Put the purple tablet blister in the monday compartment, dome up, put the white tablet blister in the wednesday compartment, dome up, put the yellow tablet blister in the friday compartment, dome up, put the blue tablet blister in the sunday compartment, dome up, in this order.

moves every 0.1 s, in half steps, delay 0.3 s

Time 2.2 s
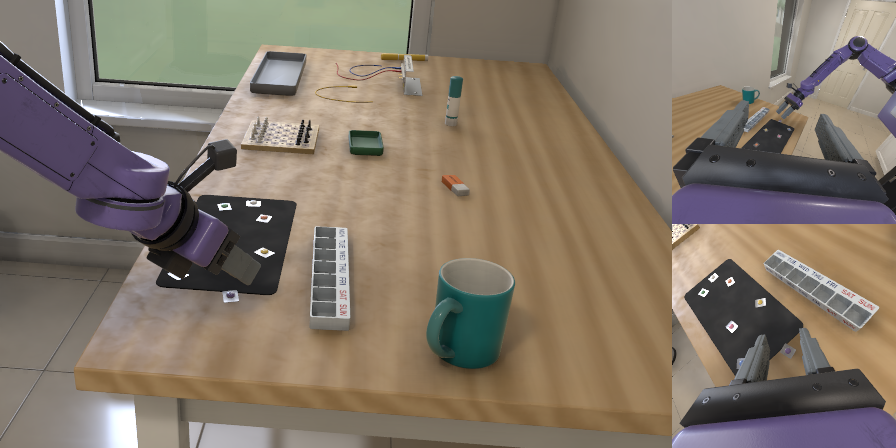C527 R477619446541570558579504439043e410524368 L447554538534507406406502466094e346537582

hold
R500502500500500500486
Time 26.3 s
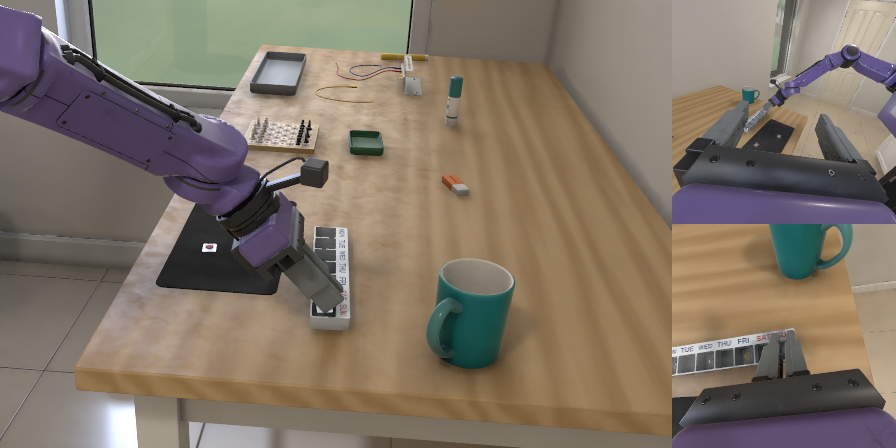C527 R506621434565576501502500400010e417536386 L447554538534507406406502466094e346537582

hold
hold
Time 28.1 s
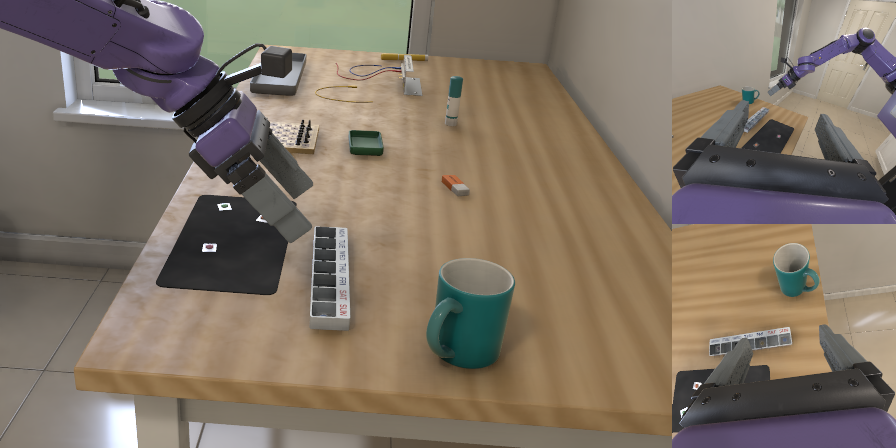C527 R496592432566575501502500400094e408515375 L447553538534507406406502466094e346537582

hold
hold
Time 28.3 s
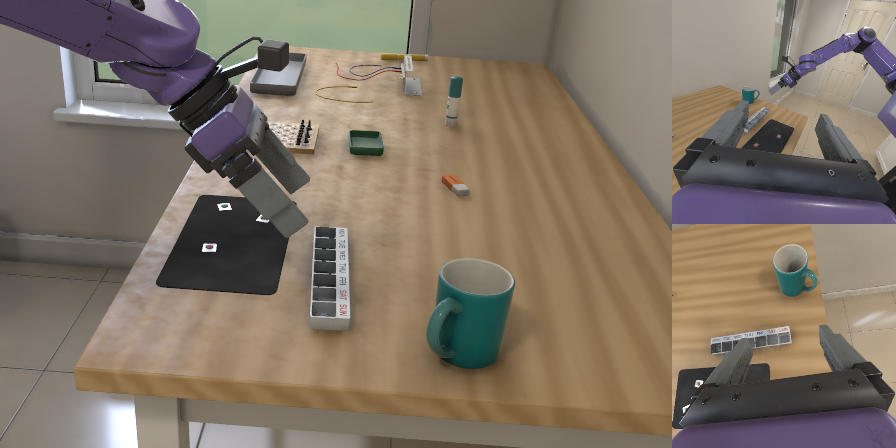C527 R495591431565576501502500400094e407515375 L447554538534507406406502466094e346537582

hold
hold
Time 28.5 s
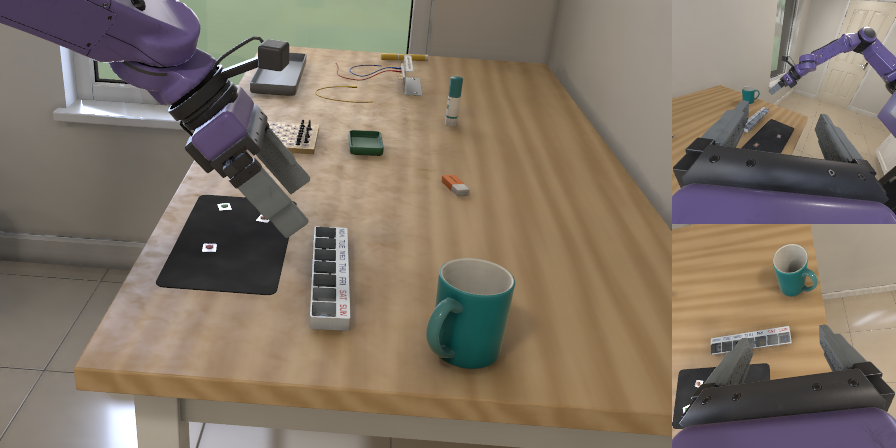C527 R496591431565576501502500400094e407515375 L447554538534507406406502466094e346537582

hold
hold
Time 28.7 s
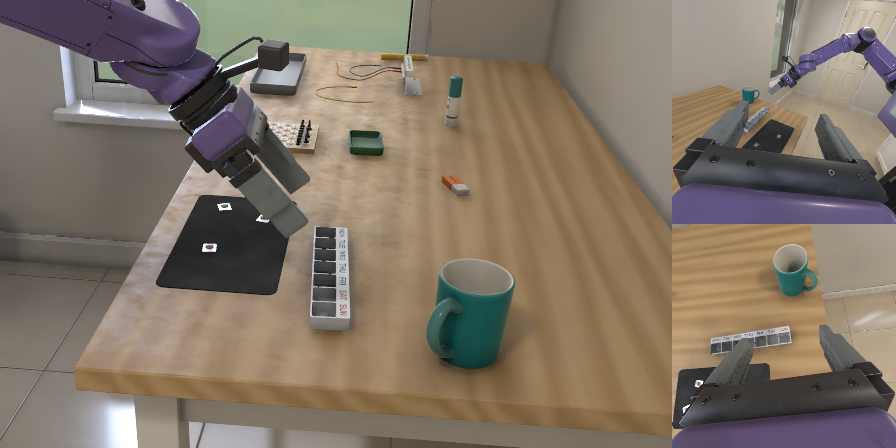C527 R496591431565576501502500400094e407515375 L447554538534507406406502466094e346537582

hold
hold
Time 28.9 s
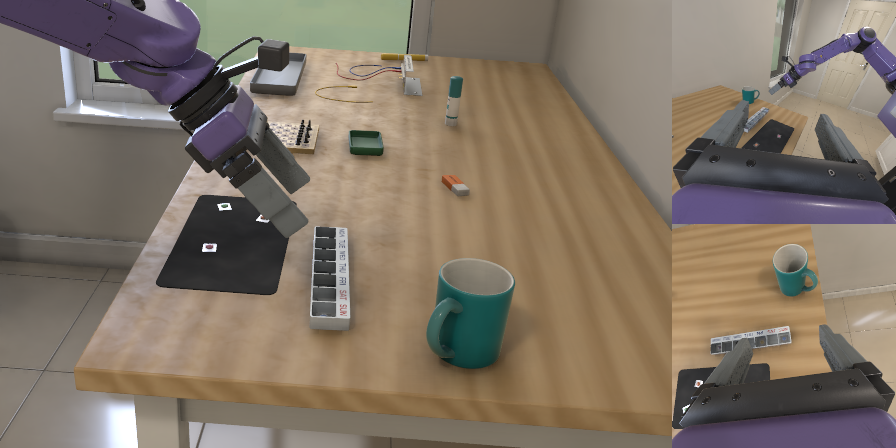C527 R496591431565576501502500400094e407515375 L447554538534507406406502466094e346537582

done
